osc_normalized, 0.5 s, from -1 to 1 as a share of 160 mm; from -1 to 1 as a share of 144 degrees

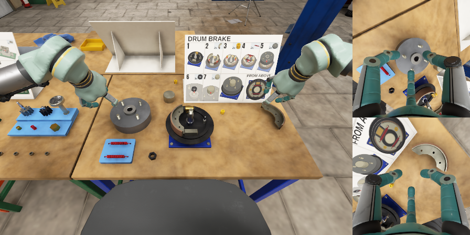R 562 -379 128, 31 1 -95, -93 -22 -30, 46, tips 0 -31 147, 27 16 146, -27 16 147. L 520 257 165, 42 4 -91, 90 8 42, 56, tips 0 36 147, 31 -18 146, -31 -18 147. Base. Head 0 51. Camera 103 -1 570, 63 0 -78, -1 -100 0

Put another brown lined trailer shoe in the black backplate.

[-0.054, -0.382, -0.172, -0.092, -0.026, 0.291, 0.35, 0.000, 0.000, 0.000, 0.000, 0.000, 0.000, 0.000, 0.000, 0.000, -0.001, -0.002, 0.001, 0.000, 0.000, 0.000, 0.21, 0.000, 0.000, 0.000, 0.000, 0.000, 0.000, 0.000, 0.000, 0.000, 0.000, 0.000, 0.000, 0.000, 0.000]
